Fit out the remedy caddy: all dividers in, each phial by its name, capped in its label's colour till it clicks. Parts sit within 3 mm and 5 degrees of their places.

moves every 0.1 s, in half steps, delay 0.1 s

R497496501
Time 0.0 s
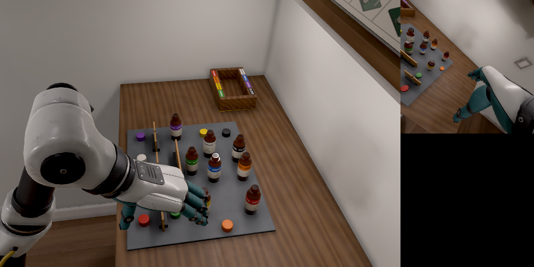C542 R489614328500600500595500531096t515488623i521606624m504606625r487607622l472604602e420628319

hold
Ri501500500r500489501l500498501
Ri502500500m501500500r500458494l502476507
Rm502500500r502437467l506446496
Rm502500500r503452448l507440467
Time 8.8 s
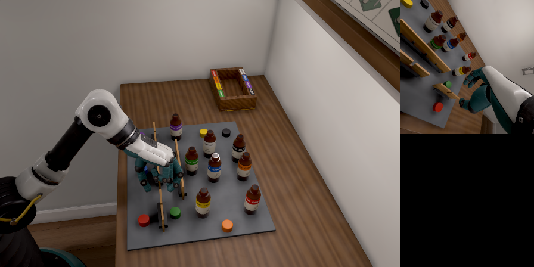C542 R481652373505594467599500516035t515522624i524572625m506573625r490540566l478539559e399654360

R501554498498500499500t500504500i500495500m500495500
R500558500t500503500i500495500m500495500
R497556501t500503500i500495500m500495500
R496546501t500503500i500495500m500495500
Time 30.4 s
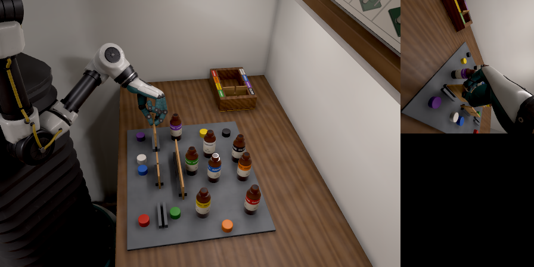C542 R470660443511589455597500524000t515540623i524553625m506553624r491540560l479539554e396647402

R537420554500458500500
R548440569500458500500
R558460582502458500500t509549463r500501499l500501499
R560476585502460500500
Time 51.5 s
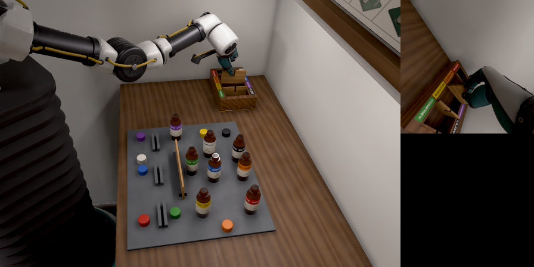C542 R532659512542590512476498597000t515538623i523552624m506550625r490543556l478542551e453609442

R491504499501500491500
hold
hold
Rt507548466i494476486m497472478
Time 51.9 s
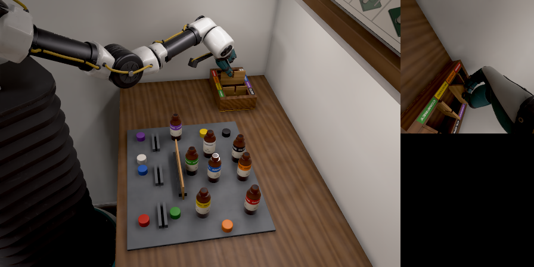C542 R532660512546588512476499597000t515538623i523552624m506550625r490543556l478542551e451613441

hold
R497502499
R497514499
R496524499
R496530499
R496528499
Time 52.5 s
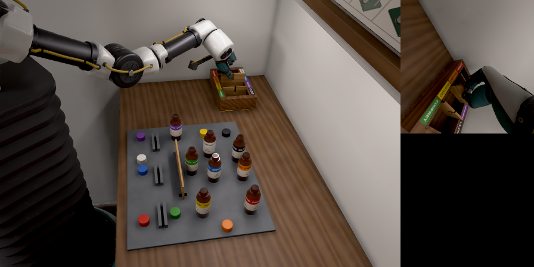C542 R532663512546588512476499597000t515538623i523552624m506550625r490543556l478542551e451613441

R497520499
R497512499
R497508499
R497506499
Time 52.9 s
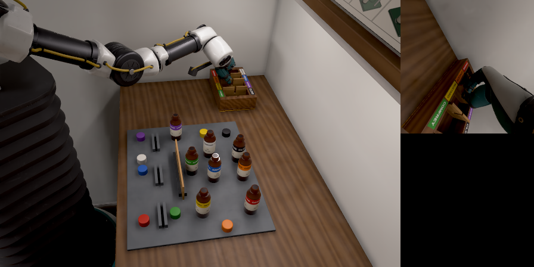C542 R532668512546588512476499597000t515538623i523552624m506551625r490543556l478542551e451612442

hold
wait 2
R496498499t502528487i497487494m498484490
R496496499t501500500i500499500m500499500
R496494499t500498500i500502500m500502500
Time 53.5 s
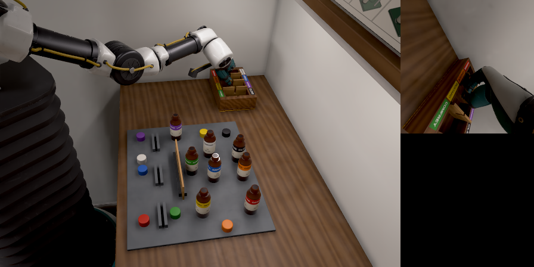C542 R532669512546588512476499597000t515538623i524552625m506551625r490543556l478542551e451611442

R496492499t500497500i500504500m500504500
R497480499t500491500i500510500m500513499r500499502l500499501
R497466499500502500500t500482500i500519500m499522499r500497503l501497503
R498452501499510504500t500488501i500515501m500516500r500498506l501498505
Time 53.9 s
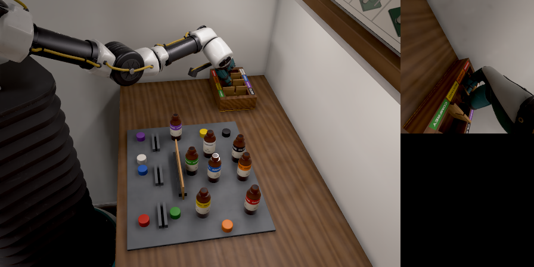C542 R532668512546588512476499597009t515533624i524557625m507557625r490542556l478542551e451612442

R496448501499518509500i500508500m500507500r500499504
R497442503498528513500l500500502
R497444503497534516500t500501500r500500502l500500503
R499444504499534515500r500500502
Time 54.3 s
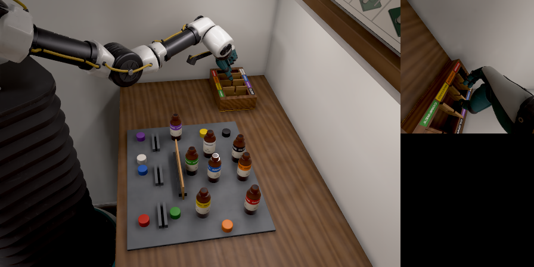C542 R531659512542590507487499599036t515521624i524572625m506572625r490540562l479539556e450612442

R501450502498532513500r500500502l500500503
R500462500500524511500r500500502
R498472501501516508500r500500502
R498484501501510504500r500500502l501500501
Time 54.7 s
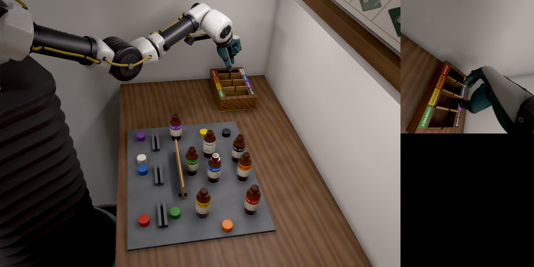C542 R532651512534594498508499600036t515521624i524572625m506572625r490540564l478539559e450610445

R496492499
hold
hold
hold
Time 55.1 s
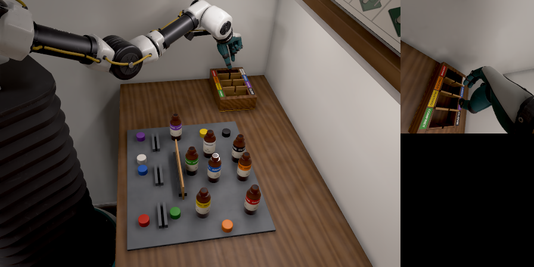C542 R532649512532595497513499599036t515521624i524572625m506572625r490540566l479539560e450609446

B497500495
B489500481
B479500463
B471501448
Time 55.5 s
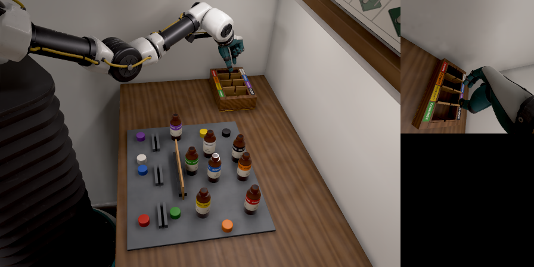C542 R533650506532595496516499599036t515521624i524572625m506572625r490540566l479539560e449610443

B467502442
B470501448
B478500462
B489500481
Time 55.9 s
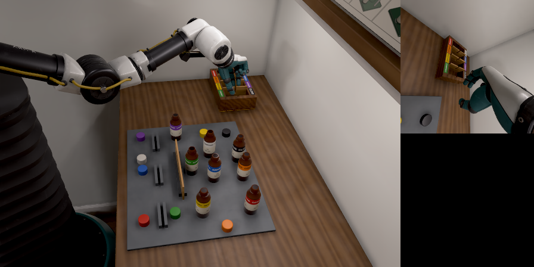C542 R532648469532595492531498595036t515521624i524572625m506572625r490540566l479539560e441610422

hold
hold
hold
hold
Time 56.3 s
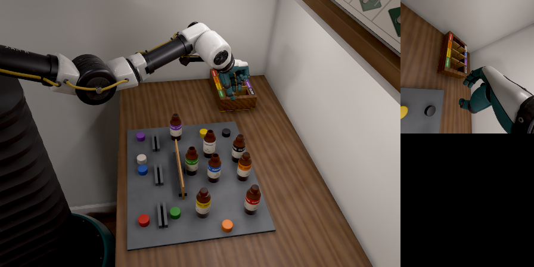C542 R533649467531595491532499595036t515521624i524572625m506572625r490540566l479539560e439609418

hold
hold
hold
hold
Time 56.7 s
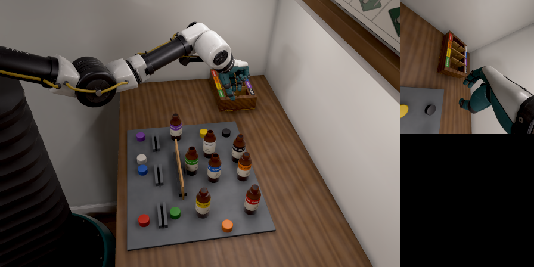C542 R532649466531595491532499595036t515521624i524572625m506572625r490540566l479539560e439610417

hold
hold
E502500
E517500
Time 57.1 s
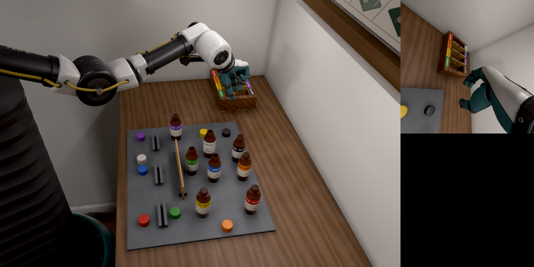C542 R533649466531595491532499595036t515521624i524572625m506572625r490540566l479539560e439609418

E545500
E576500
E595500
E593500
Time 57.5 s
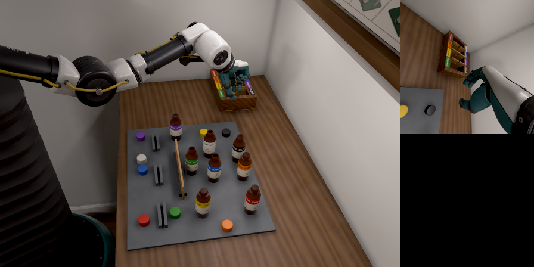C542 R532649466531595491532499595036t515521624i524572625m506572625r490540566l479539560e439610418

E568500
hold
hold
hold
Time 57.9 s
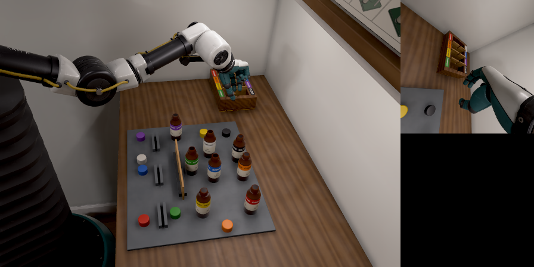C542 R532649466531595491532499595036t515521624i524572625m506572625r490540566l479539560e439609418

hold
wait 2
R489496487500506502500
R478496471502514506500
R466498450505524510500
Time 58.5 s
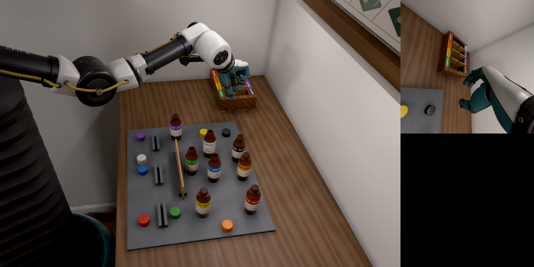C542 R532649466530595490533499594036t515521624i524572625m506572625r490540566l479539560e439610417

R460500439507530514500
R455500427507536516500
R453500425507538516500
R453500425509536513500
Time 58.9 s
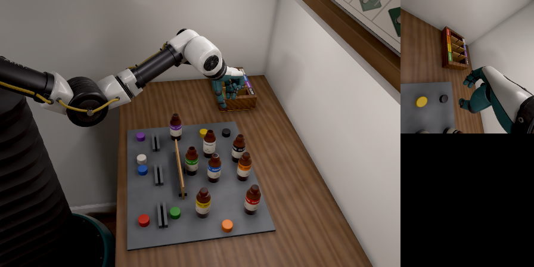C542 R525649454521597490551498586036t515521624i524572625m506572625r490540566l479539560e433621409

R453500425509536513500
R453500425511536513500
R451500425511538513500
R451502423513538513500
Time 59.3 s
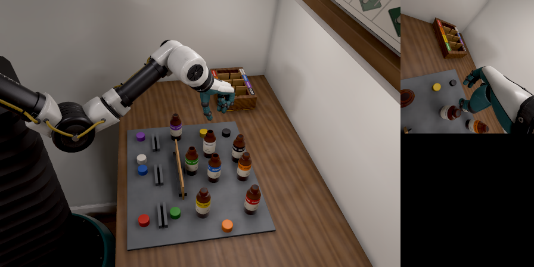C542 R516650439510599493570499571036t515521624i524572625m506572625r490540566l479539560e427631397

R451500423513536511500
R452502421515536511500
R453500423515536509500
R451502423515538509500
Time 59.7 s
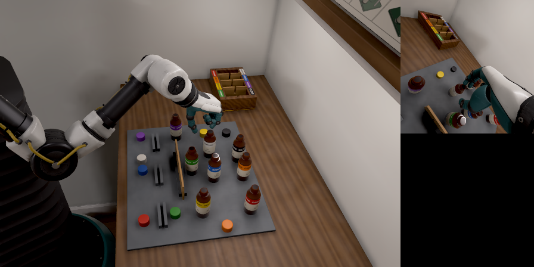C542 R506651424501600501586499551036t515521624i524572625m506572625r490540566l479539560e420636379

R451500425515536509500
R453502427515534507500
R457500435514530505500
R466500450510524503500
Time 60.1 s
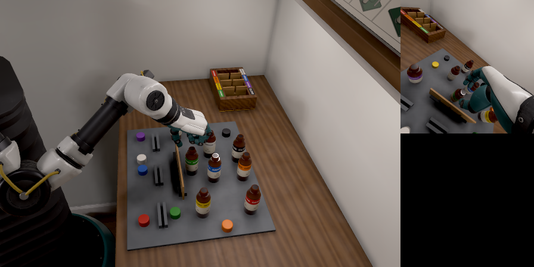C542 R497652409497599511596499529036t515521624i524572625m506572625r490540566l479539560e414635355

R478498469508516501500
R489498489504510502500
hold
hold
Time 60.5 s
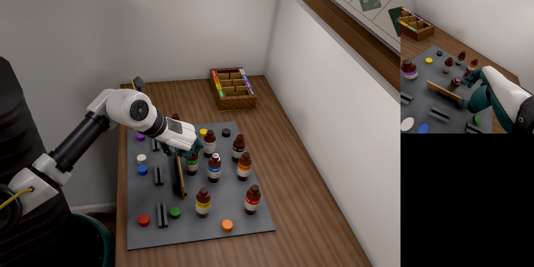C542 R492652402498598517599499516036t515521624i524572625m506572625r490540566l479539560e410628339

R500498502
hold
R498498500
R498508502t500505500i500496500m500496500
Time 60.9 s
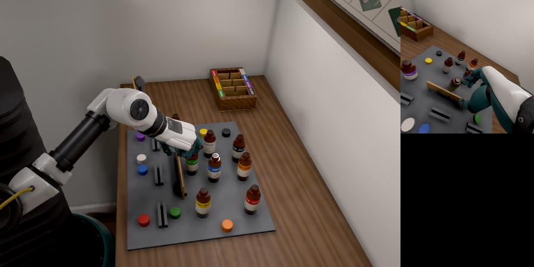C542 R492652402497598517599500515036t515521624i524572625m506572625r490540566l479539560e410628339

R498524502500498500500
R498542502t500505500i500496500m500496500
R500556502t500504500i500496500m500496500
R500560502t500504500i500496500m500496500
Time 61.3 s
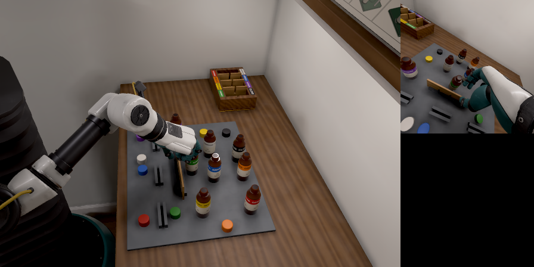C542 R492656402497598517599500516027t515526624i524568625m506568625r490540566l479539560e408630340

R500552502t500504500i500496500m500496500
R498540500t500504500i500496500m500496500
R498528502t500504500i500496500m500496500
R498516502t500504500i500496500m500495500
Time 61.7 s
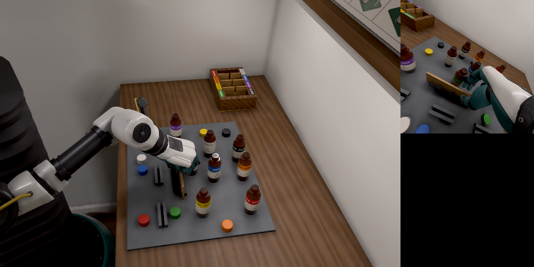C542 R492667402497598517599500516017t515531624i524563625m506563625r490540566l479539560e403634345

R500506502t500504500i500496500m500495500
Rt499504500i500495500m500495500
Rt499504500i500495500m500495500
Rt500504500i500495500m500495500
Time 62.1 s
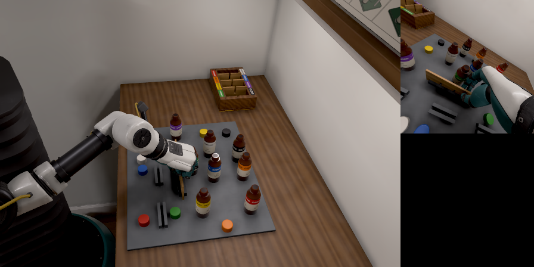C542 R492670402497598517599500516006t515536624i524558625m506557625r490540566l479539560e402635346

Rt500501500i500495500m500499500
Rt501511496i499495498m499495497l500500499
R498498502t504533484i496486493m499485491r500500498l500500498
Rt508548467i494477487m498477485r500500497l500500497
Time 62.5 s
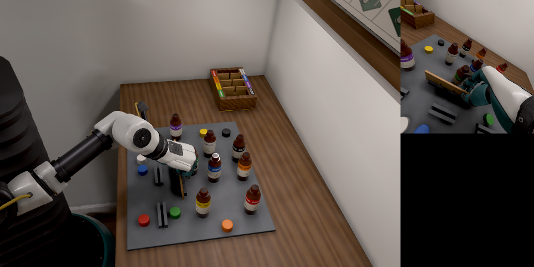C542 R492669402497598517599500516002t515537625i524554626m506554625r490540566l479539560e402635346

Rt510551461i493474484m499474482r500500497l501500497
Rt510550462i494473484r500500497
R498494502t510549463r500500497l501501498
R498474502r500500497l500500498
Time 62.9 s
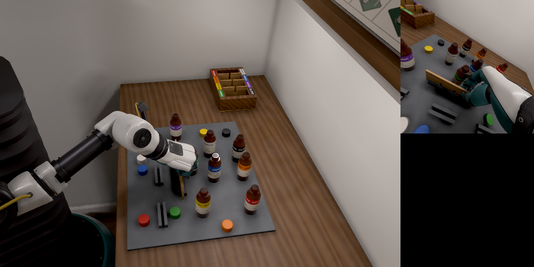C542 R492670402497598517599500516000t515541623i524554625m506554625r490540562l479539556e402635346

R498448504r500500497l500500498
R503418510500504498500
R509400519500508496500t509549463r500501497l500501498
R525396540500510496500
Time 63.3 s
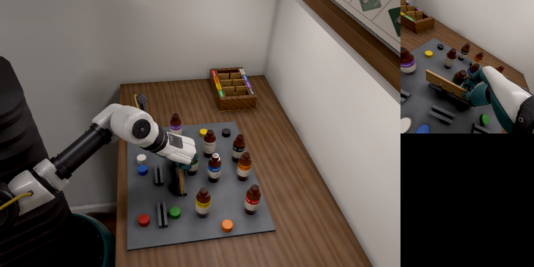C542 R492661402498598517599499515000t515541623i523554625m506554625r490540559l479540554e405633344

R540408561500510496500
R554428582500510496500r500501499l500501499
R561450594498510496500
R565470600498510496500
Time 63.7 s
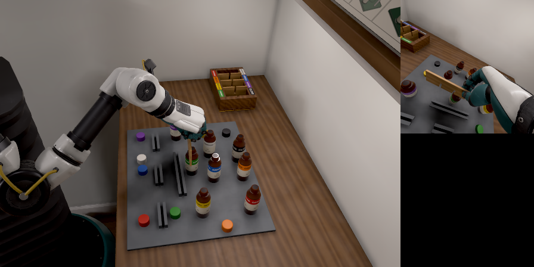C542 R499644412502598518600496509000t515541623i523554625m506554625r490541557l478541552e415637364

R565480602500508494500i494472483r499501499l500501499
R561486596500508494500
R554486586500508494500
R543488565500508496500
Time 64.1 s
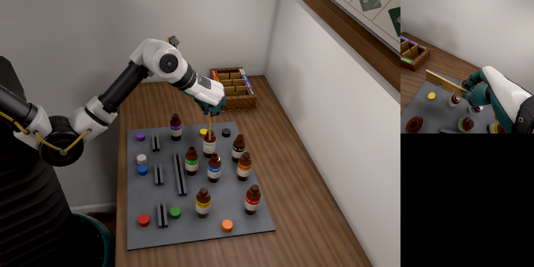C542 R512639432505598517600494503000t515541623i523554625m506554625r490542556l478542551e422634395

R529492544500506496500
R514494521
R503496508
hold
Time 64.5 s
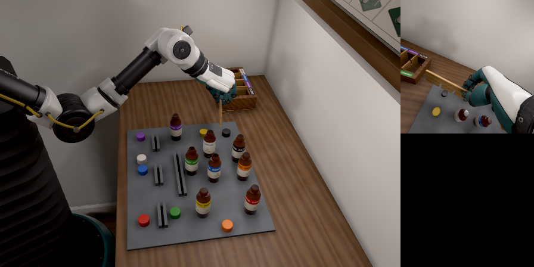C542 R519638442508598516600492499000t515541623i523554625m506554625r490542556l478542551e425629406

hold
B503501504
B511504517
B522508534
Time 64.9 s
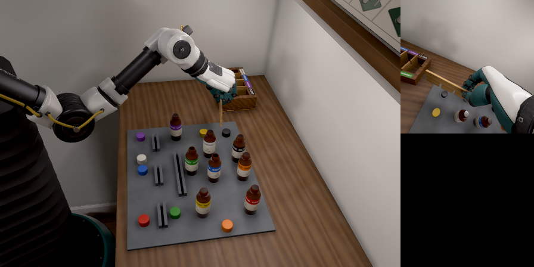C542 R519638442508598516600492499000t515541623i523554625m506554625r490542556l478542551e425629407

B531511547
B536513553
Rr500501500 B536513553
Rt508548464 B530511544
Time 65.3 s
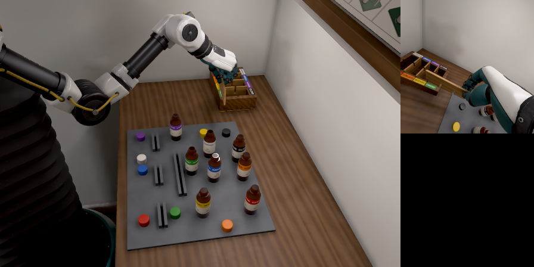C542 R522638472506598517599492511000t515541623i523554625m506554625r490542556l478542551e433629426

B518507528
hold
hold
hold
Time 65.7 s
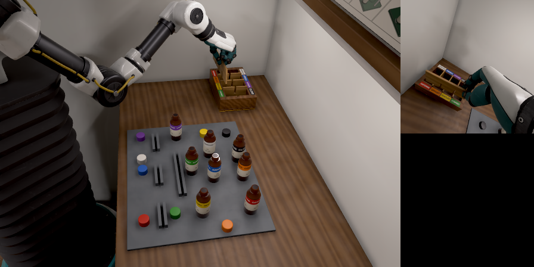C542 R522639496504598517598492520000t514541623i523554625m506554625r490543556l478542551e437629440

hold
hold
hold
hold
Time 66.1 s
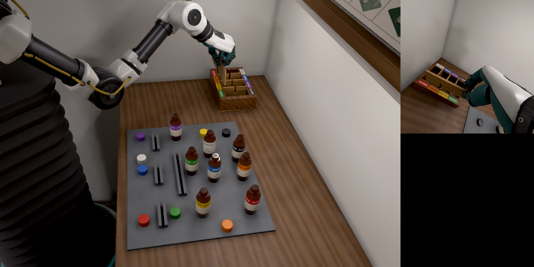C542 R522638493505598518598492519000t514541623i523554625m506554625r490543556l478542551e437629440

hold
hold
hold
hold
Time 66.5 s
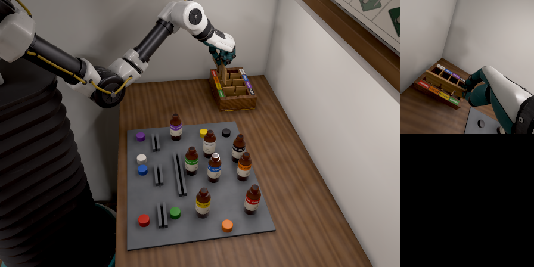C542 R522638494505598517598492519000t514541623i523554625m506554625r490543556l478542551e437629440

R509508511
R521520521
R538536532
R547544537
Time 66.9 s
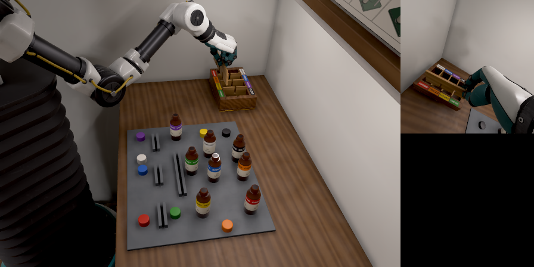C542 R524640495504598517598492519000t514541623i523554625m506554625r490543556l478542551e438628441

R551546541
R547542539
R536532531
R524520519
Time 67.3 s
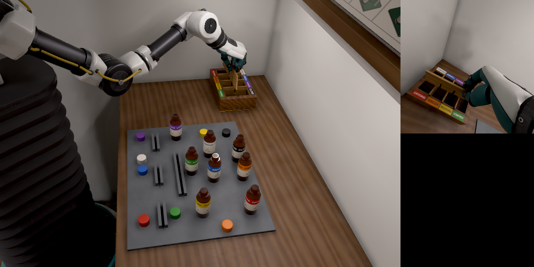C542 R534650503504598517598493520000t514541623i523554625m506554625r490543556l478542551e443621446

R511508510
hold
hold
hold
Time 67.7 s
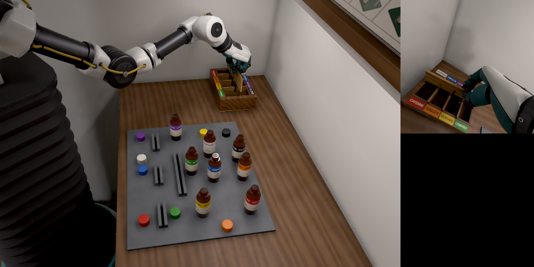C542 R538653506504598517598492520000t514541623i523554625m506554625r490543556l478542551e445618448

R496496499
R496496501500502502500
R494498503497506504500
R494500503497508506500
R492504503
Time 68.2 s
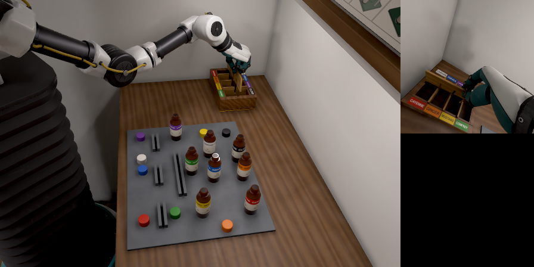C542 R537653506503599516598494517000t514541623i523554625m506554625r490543556l478542551e445617448

R494504501500504502500
R496508501
R498506500
R498502500
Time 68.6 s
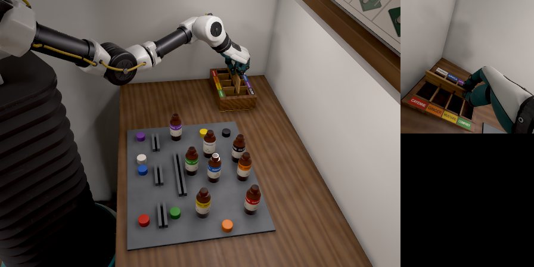C542 R537655506502599516599496515000t514541623i523554625m506554625r490543556l478542551e445616450

Rt508548465
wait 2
R496496499
R496498501
R496500501
R496502501
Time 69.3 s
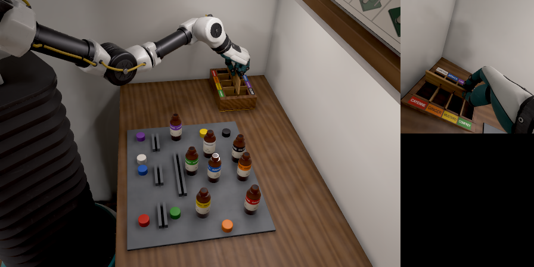C542 R537656506502599516599495515000t514541623i523554625m506554625r490543556l478542551e445616449

R496502499
R496504501
R496502501
R498500502
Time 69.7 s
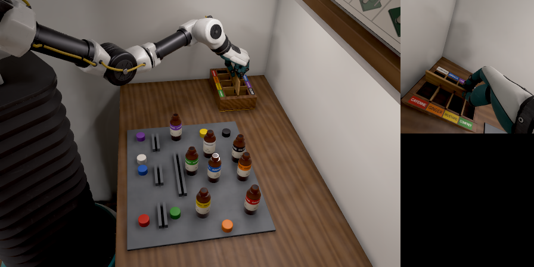C542 R536657506502599516599496515000t514541623i523554625m506554625r490543556l478542551e445617450

R498500500502500500500
R498502498504500501500
R497506495506500501500
R497506495
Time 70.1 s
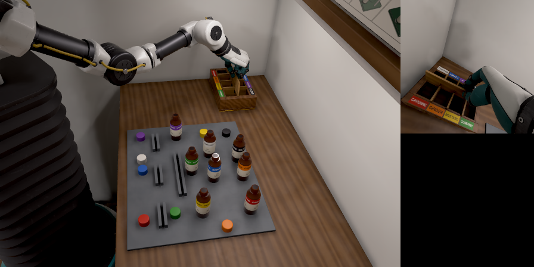C542 R537658507502599517599496515000t514541623i523554625m506554625r490543556l478542551e445617449

R496504497504500501500
hold
hold
hold
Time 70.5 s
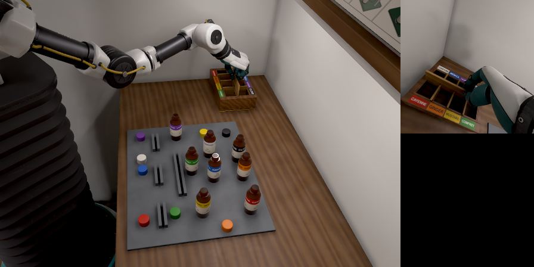C542 R536660506501598520599496515000t514541623i523554625m506554625r490543556l478542551e445618448

R498506500t507547466i493472483
R498518500
R496530499
R496532499
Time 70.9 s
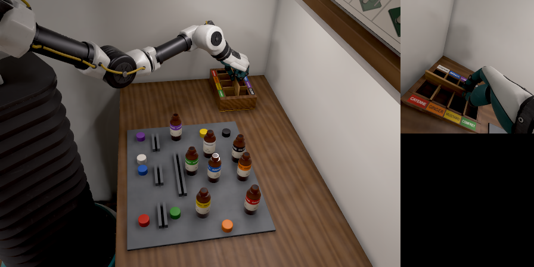C542 R537662506501598520599496515000t514541623i524553625m506554625r490543556l478542551e445618448

R496526499
R496516501
R496510501
R496508501
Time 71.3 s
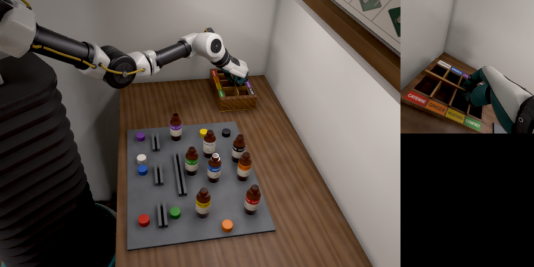C542 R537668506501598520599496515000t514541623i524553625m506554625r490543556l478542551e444618448

hold
R496502499
hold
hold
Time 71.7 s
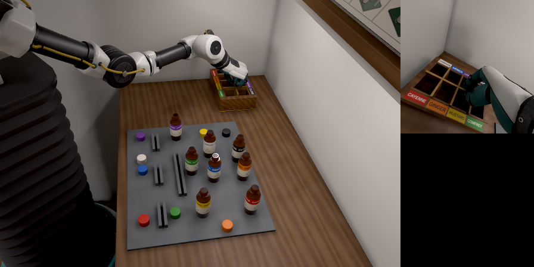C542 R537669506501598520599496515000t514541623i524553625m506554625r490543556l478542551e445618448

R496498499t502527487i496485493m499486493
R498496500t499500500i500499500m500499500
Rt500498500i500502500m500502500
R496494499t500497500i500504500m501504500
R496488499t501491500i500510500m500510500r500499502l500499501
R496476499t501478500i499522499m500522499r500497503l501498505
